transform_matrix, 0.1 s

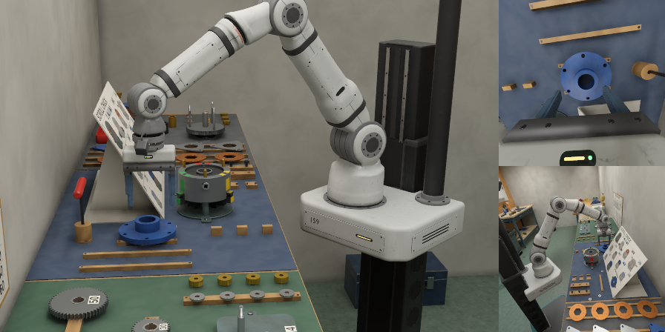R 603 -160 87, 0 1 -100, 75 -66 -1, 80. Base. Camera 1477 1013 611, -68 -67 -29, -71 71 1
matrix: 0.659 0.752 -0.004 0.603 0.752 -0.659 0.009 -0.160 0.004 -0.009 -1.000 0.087; gripper: 0.080
base: 0.000 0.000 0.000

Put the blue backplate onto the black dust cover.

matrix: 0.660 0.751 -0.003 0.614 0.751 -0.660 0.006 -0.158 0.002 -0.006 -1.000 0.077
